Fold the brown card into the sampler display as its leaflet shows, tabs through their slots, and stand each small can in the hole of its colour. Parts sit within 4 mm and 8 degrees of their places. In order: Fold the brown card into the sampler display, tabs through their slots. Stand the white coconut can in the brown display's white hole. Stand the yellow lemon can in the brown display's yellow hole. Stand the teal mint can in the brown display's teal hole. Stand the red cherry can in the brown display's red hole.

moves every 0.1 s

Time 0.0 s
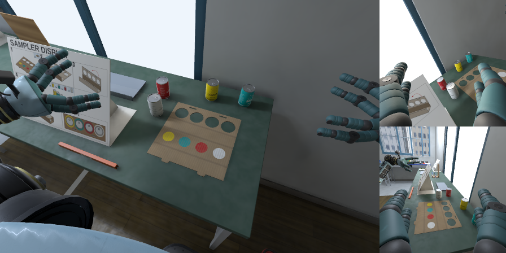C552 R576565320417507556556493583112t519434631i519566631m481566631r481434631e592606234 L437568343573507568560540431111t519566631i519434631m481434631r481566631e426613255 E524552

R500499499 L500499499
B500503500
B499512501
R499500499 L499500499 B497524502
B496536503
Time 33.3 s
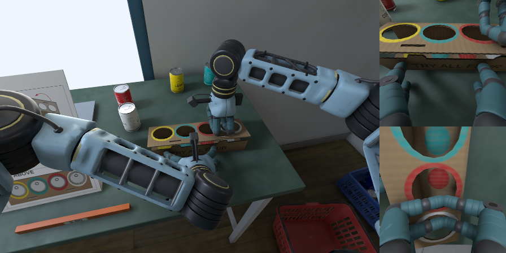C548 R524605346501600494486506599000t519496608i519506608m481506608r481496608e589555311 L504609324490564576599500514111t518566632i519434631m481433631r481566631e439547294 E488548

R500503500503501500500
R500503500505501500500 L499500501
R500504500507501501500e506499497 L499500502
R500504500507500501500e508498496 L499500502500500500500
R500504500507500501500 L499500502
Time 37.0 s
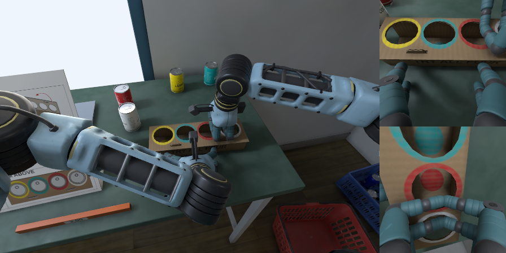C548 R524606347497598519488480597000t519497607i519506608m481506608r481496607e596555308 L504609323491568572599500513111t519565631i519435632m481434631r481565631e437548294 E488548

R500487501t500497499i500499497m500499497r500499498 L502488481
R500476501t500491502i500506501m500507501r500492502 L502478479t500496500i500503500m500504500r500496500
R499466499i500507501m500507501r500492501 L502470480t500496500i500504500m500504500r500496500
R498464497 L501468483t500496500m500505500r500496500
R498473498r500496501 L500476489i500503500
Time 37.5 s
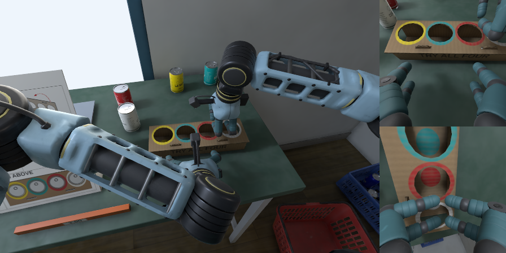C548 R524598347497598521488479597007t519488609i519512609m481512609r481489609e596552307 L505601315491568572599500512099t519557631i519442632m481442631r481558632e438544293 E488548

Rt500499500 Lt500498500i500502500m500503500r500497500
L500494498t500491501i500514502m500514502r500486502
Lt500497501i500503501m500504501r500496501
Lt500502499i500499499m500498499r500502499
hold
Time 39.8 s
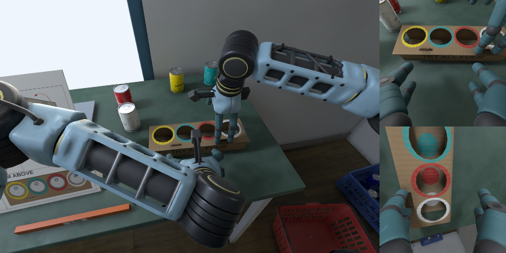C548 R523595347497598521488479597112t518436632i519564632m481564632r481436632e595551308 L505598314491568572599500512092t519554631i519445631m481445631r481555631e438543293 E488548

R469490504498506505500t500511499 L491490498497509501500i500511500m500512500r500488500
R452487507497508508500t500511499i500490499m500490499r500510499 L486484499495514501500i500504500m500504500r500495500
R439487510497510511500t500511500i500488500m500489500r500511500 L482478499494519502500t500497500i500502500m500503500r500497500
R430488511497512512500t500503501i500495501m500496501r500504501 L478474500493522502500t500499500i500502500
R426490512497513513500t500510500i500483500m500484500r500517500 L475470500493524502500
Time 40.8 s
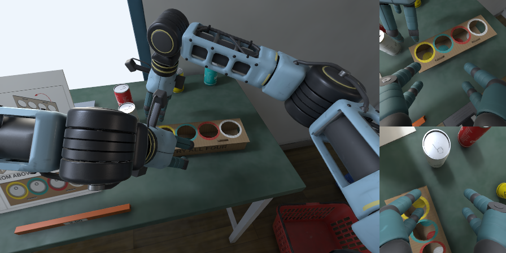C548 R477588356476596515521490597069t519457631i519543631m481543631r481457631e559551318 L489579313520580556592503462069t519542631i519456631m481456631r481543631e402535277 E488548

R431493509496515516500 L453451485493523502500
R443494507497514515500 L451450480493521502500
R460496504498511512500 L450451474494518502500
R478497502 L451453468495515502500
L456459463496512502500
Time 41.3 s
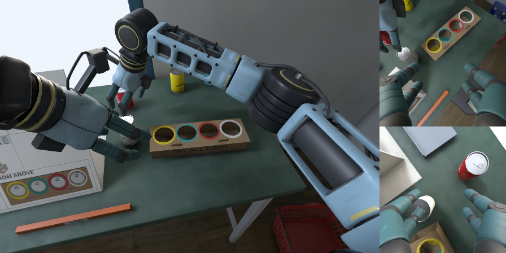C548 R456586359463591516538500593070t519457631i519543631m481543631r481457631e544552316 L471561306532585542579501438069t519542631i519456631m481456631r481543631e385535256 E488548

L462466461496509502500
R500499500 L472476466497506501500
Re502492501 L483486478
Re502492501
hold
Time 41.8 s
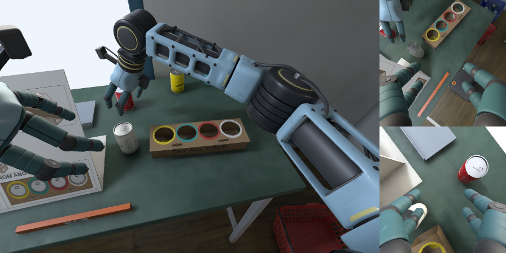C548 R455586359461591516538500592070t519457631i519543631m481543631r481457631e543551316 L460551295535586537573500432069t519542631i519456631m481456631r481543631e379537243 E488548

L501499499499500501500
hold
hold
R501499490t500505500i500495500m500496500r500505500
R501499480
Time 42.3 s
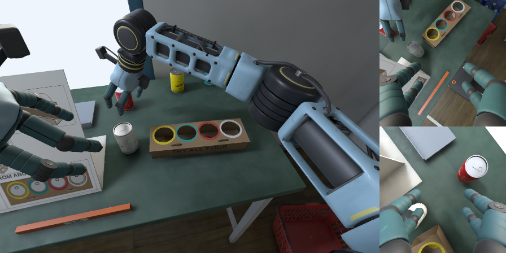C548 R455586359461591516538500592069t519458631i519542631m481543631r481457631e544550316 L459551295534586537573500432069t519542631i519456631m481456631r481543631e379537243 E488548

R501499467m500496500e514501503
R501500460t500505500i500495500m500496500r500505500e515500503
R500505462m500496500r500504500
R500512469i500496500m500496500r500504500
R501519480t500509499i500485498m500485498r500515498
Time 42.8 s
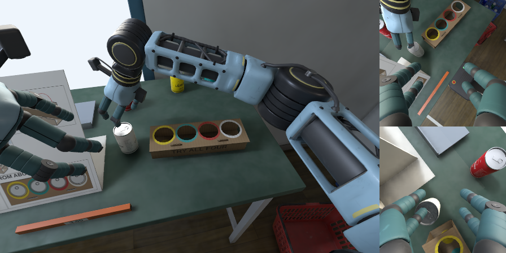C548 R454587346461591517539499592055t519465631i519536631m481537631r481464631e549551317 L459551295534586537573500432069t519542631i519456631m481456631r481543631e379537244 E488548

R501524489t500501500i500499500m500498500r500501500
R502524495t500499500 L501500499
R503527499500500499500r500494501
R503527501r500491503
Rr500489505
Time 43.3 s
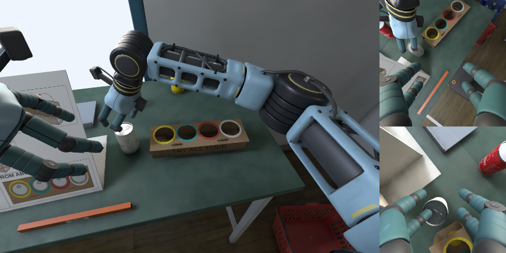C548 R454590344460590514539503592052t519466631i519534631m481534631r481473626e550554319 L459552295534586537573500432069t519542631i519456631m481456631r481543631e379537245 E488548

R501501503500500500500t500501500i500499500m500500499
R500501503500500500500i500499500m500499500r500487508
Rr500486508
Rr500488505
hold
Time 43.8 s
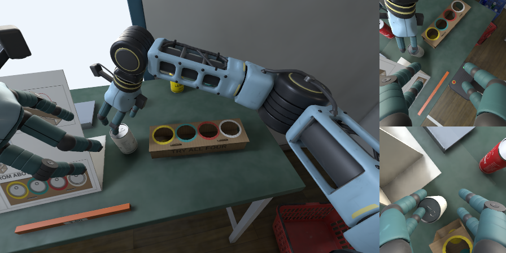C548 R454589343459591511539506592051t519466631i519534631m481534631r481456633e549554317 L459551295534587536573500432069t519542631i519456631m481456631r481543631e379537244 E488548

Rr500502502
R500502501r500508501 L501500499
R501501501r500513501
R501500501r500516500
R501499500r500518499
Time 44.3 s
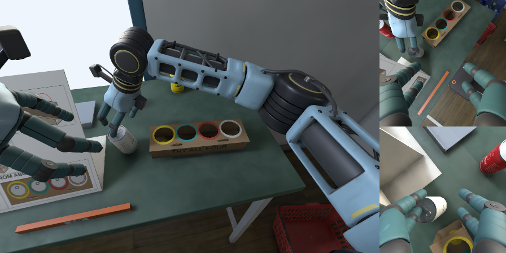C548 R454589343459590512539505592051t519466631i519534631m481533631r481455633e549554318 L459551295534586537573500432069t519542631i519456631m481456631r481543631e379537244 E488548

R501499500r500518498
Rr500515498
R500499500r500510498
R501496497502500500500t500499500i500501500m500502500r500503499
R502490491503500499500r500500499
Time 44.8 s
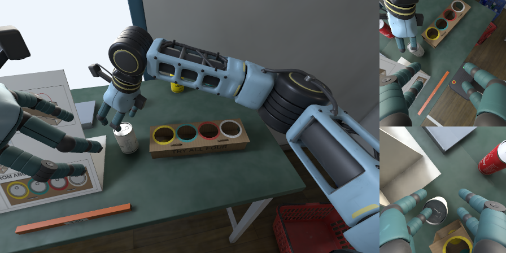C548 R454589343460591513539504592051t519466631i519534631m481534631r481473631e550553317 L459551294534587537573500432069t519542631i519456631m481456631r481543631e379537243 E488548

R503491484503500499500r500495500
R505498477504500499500t500499500i500501500r500493500
R505510478504500499500r500493501
R504520485
R502524492e503508500
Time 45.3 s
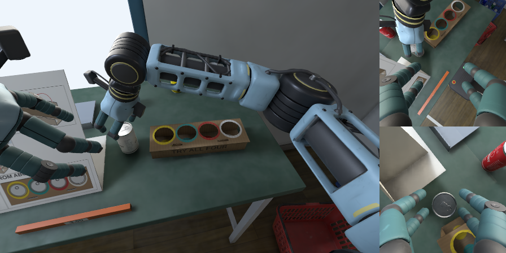C548 R455589337461590518539499592053t519465631i519535631m481535631r481466631e552554318 L459551294534586537573500432069t519542631i519456631m481456631r481543631e379537243 E488548

R501524497r500499500
R501519499
Rm500499500
hold
hold
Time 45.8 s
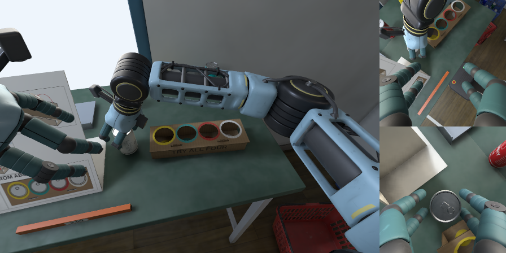C548 R455596336461590518539498592053t519465631i519535631m481536631r481465631e552556317 L459552294534586537573500432069t519542631i519456631m481456631r481543631e379537243 E488548

hold
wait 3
R502499499
R503499499
hold
hold
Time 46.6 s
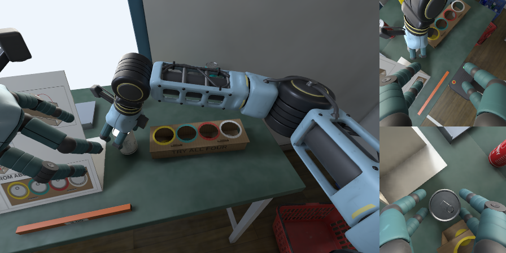C548 R456596336461590518539498592053t519465631i519535631m481535631r481465631e553557317 L459552294534587537573500432069t519542631i519456631m481456631r481543631e379537243 E488548

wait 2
Rt500505500i500495500m500495500r500505500
hold
Rt500505500i500495500m500495500r500505500
Rt500505500i500495500m500500499r500505500
Rt500505500i500495500m500501500r500505500
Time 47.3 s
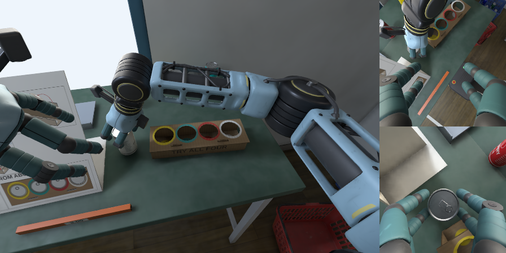C548 R456596336461590518539499592042t519471631i519529631m481532631r481471631e553557317 L459552294534587537573500432069t519542631i519456631m481456631r481543631e379537243 E488548

Rt500505500i500495500r500505500
Rt500505500i500499500r500501500
Rt500505500
Rt500501499i500497499m500498499r500503499
Rt500508497i500484496m500485497r500515496
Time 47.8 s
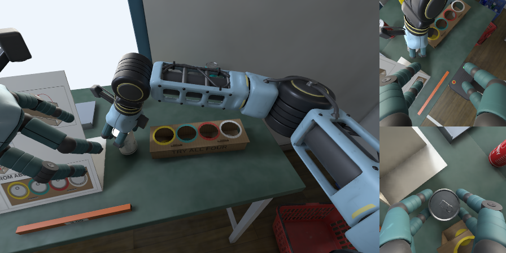C548 R456596336461590518539498592037t519476631i519529631m481532631r481472631e553557318 L459552294534586537573500432069t519542631i519456631m481456631r481543631e379537243 E488548

Rt500515494i500471490m500473492r500527490
Rt500521492i500465485m500467488r500534486
R501494499t500514495i500475491m500477493r500525491
R501485499t500513496i500477492m500479494r500524492
R503470499
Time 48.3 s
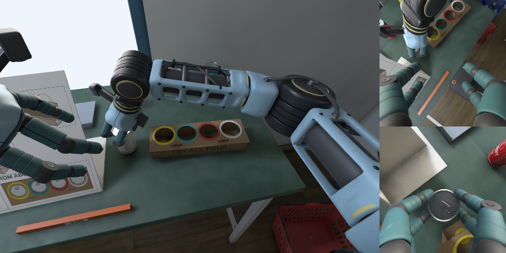C548 R456594336461590518539499592032t519478630i519526631m481529631r481474631e553556317 L459552294534587537573500432069t519542631i519456631m481456631r481543631e379537243 E488548

R507456499500502500500
R520450500501504501500
R537453502501505501500t499514496i500474491m500475493r500527490e529481502
R554461504501506502500t499516495i500471489m500472491r500530488e546486500 Le500501501
R566470506500506501500t499518494i500468487m500469489r500533486e558490497
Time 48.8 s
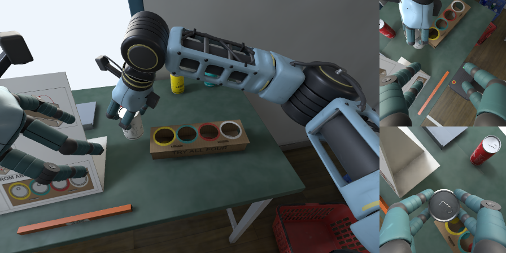C548 R467579337461590521544498590031t519478630i519526631m481529631r481474631e560550318 L459553294534586537573500432069t519542631i519456631m481456631r481543631e379537243 E488548

R571477507500506501500
R573480507500505501500
R573484506500505500500
R574487506501505500500
R575491507501505500500
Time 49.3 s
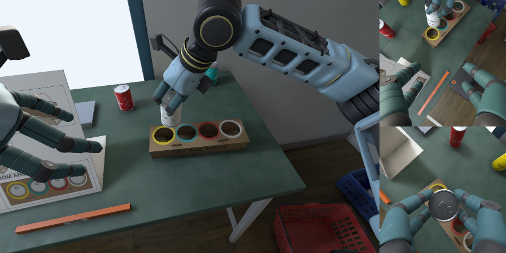C548 R494571340461589524550498586031t519478630i519525631m481529631r481474631e583548314 L459551294534586537573500432069t519542631i519456631m481456631r481543631e379537243 E488548

R576494507500505500500
R576497507500505501500e558503464
R576500507500505501500e556502459
R574505507501506501500
R571513506501507501500
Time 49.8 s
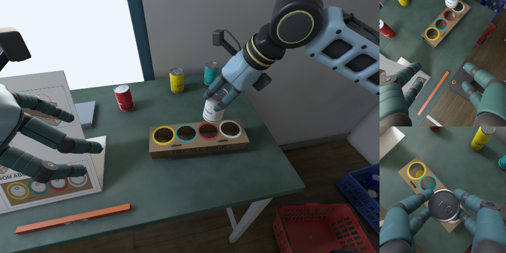C548 R522571343461588528556499583031t519478630i519525631m481529631r481474631e606551300 L459552294534586537573500432069t519542631i519456631m481456631r481543631e379537243 E488548

R558521505501507501500
R539529503500506500500
R520528501
R507520500
R502510499
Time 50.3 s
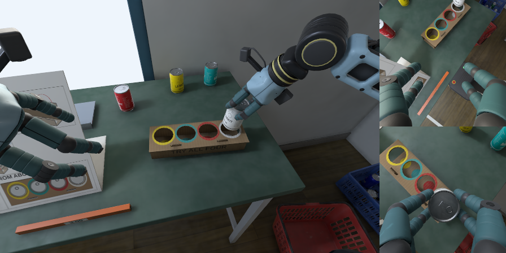C548 R534580345462587530561499579031t519478630i519525631m481529631r481474631e616553287 L459552295534587536573500432069t519542631i519456631m481456631r481543631e379537243 E488548

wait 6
R499499499
hold
R499499499
R499499499
hold
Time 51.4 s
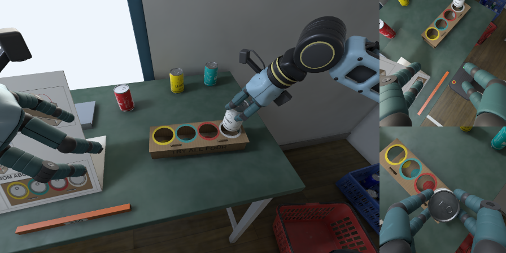C548 R534581345462588530561499579031t519478630i519525631m481529631r481474631e617553287 L459552295534587537573500432069t519542631i519456631m481456631r481543631e379537243 E488548

hold
hold
R500504497501500501500
R499508496
R499510495
R500509496
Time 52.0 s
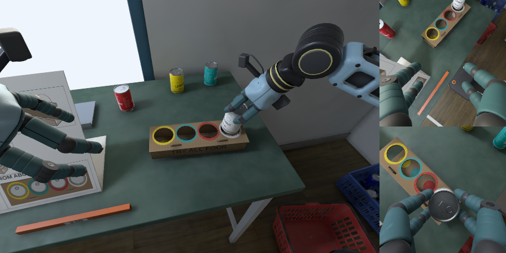C548 R534583344462587531561499579031t519478630i519525631m481529631r481474631e617553286 L459552295534587537573500432069t519542631i519456631m481456631r481543631e379537243 E488548

R502506497i501468487m501469489r501533486
R503504497
R502503497
R501504498
R499506499499500499500
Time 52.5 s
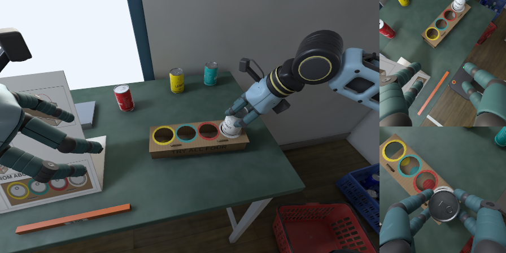C548 R534585343462587531561499579031t519478630i519525631m481529631r481474631e618553285 L459552295534587537573500432069t519542631i519456631m481456631r481543631e379537243 E488548

R497509501497500497500i501468487m501469489r501533486
R495513503495500494500i501468487m501469489r501533486
R494516504494500492500i501469487m501469489r501533486
R495520504495500493500i501469487m501469489r501533486
R496521502496500495500i501469487m501469489r501533486
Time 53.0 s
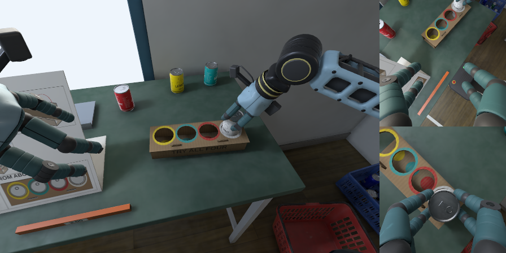C548 R533591345468591525561499579031t519478630i519525631m481529631r481474631e614555290 L459552295534587537573500432069t519542631i519456631m481456631r481543631e379537243 E488548

R498518500498500497500i501468487m501469489r501533486
R500513499i501468487m501469489r501533486
Ri501469486m501469488r501533485
R500504499i501469486m501469488r501533485
Ri501469487m501469489r501533486
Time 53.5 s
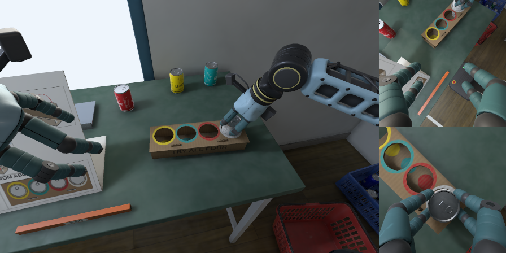C548 R533596345470592524561499579031t519478630i519525631m481529631r481474631e613557291 L459552295534587537573500432069t519542631i519456631m481456631r481543631e379537243 E488548

Ri501469487m501469489r501533486
Ri501469487m501469488r501533486
Ri501469487m501469488r501533486
Rt499513496i501476491m501476492r501525491
R500499499t500505499i500491498m500492498r500509498
Rt500499500i500501500m500501500r500499500
R500498499t500497500i500503500m500503500r500497500
R500496499t500495500i500504500m500505500r500495500
R500488499t500480500i500517500m500517500r500483500
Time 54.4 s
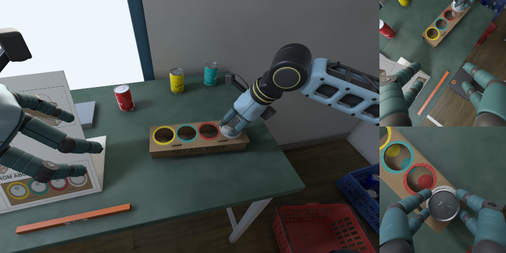C548 R533595345470592524561499579039t519474630i519529631m481533631r481470631e613557292 L459552295534587537573500432069t519542631i519456631m481456631r481543631e379537243 E488548

R500477499t499480500i500519500m500517500r500482500
R498463501t499486500i500513500m500510500r500488500e496489507
R495452506i500505500m500501500r500496500
R487451521501500501500
R478457536i500499500
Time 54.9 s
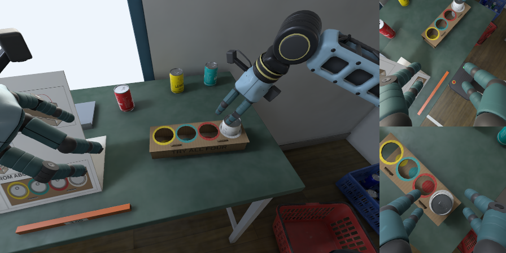C548 R531581349470592525561499579071t518457630i519544631m481544631r481457631e610553295 L459552295534587537573500432069t519542631i519456631m481456631r481543631e379537244 E488548

R471467549501500501500
R467475556501500501500
R465482560502500501500t500500501
R464487561502501502500e445489531
R464490562503501502500
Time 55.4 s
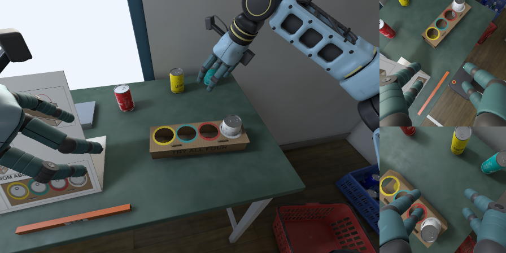C548 R518572370468592524561500579070t518457631i519543631m481544631r481457631e592551310 L459552294534587537573500432069t519542631i519456631m481456631r481543631e379537243 E488548

R464493561
R467493557
R472493549503500501500
R481494533
hold
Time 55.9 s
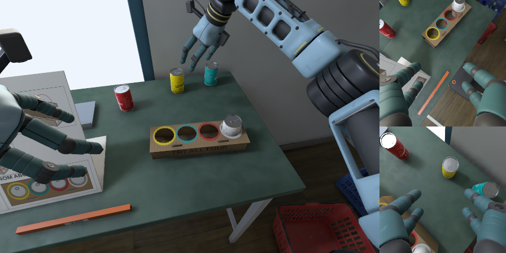C548 R507570390467591526561500579070t518457631i519543631m481544631r481457631e570545317 L459552294534587537573500432069t519542631i519456631m481456631r481543631e379537243 E488548

hold
hold
R501500500
hold
B501501500
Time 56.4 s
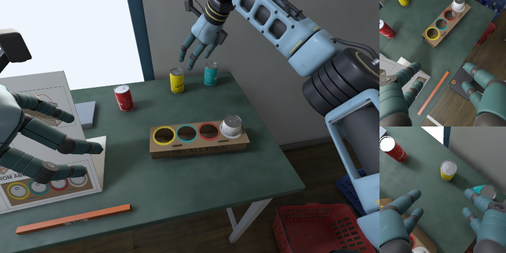C548 R506570391467590527561499579070t518457631i519543631m481544631r481457631e567545317 L459552294534587537573500432069t519542631i519456631m481456631r481543631e379537243 E488548

B508504500
B520510500
B533516501
B541521501
B543521501
